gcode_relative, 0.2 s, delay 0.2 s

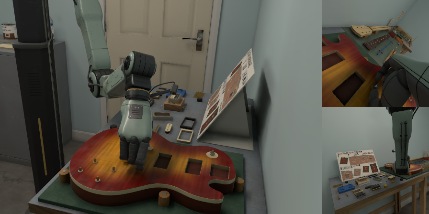R 205 -634 62, 0 0 -100, -28 -96 0, 14, tips 22 33 128, 23 79 130, 8 52 89, -14 48 80. Base. Camera 83 -1264 498, 24 89 -39, 97 -24 5

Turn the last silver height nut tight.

G91 G1 X0.0 Y0.0 Z0.0 A0.0 B0.0 C0.0 S7.7
M100 (thumb) 0.1 5.1 0.0
M100 (index) 0.1 -5.0 0.1
